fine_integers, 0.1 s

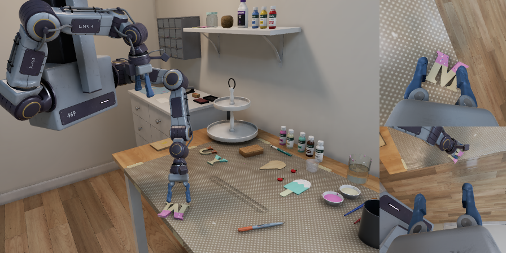R 313 26 466, -3 10 -99, 89 -45 -8, 72. L 409 35 62, 23 -53 -82, -91 -41 1, 57. Base. Camera 899 -721 694, -46 81 -36, 88 47 -5
31303,2649,46556,-25905,-15803,-405,7200,40904,3461,6245,22802,-14739,7164,5677,0,0,0

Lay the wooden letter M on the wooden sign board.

31300,2658,46572,-25897,-15795,-411,7200,41745,1560,2929,22798,-14763,7215,4600,-25,7,-1
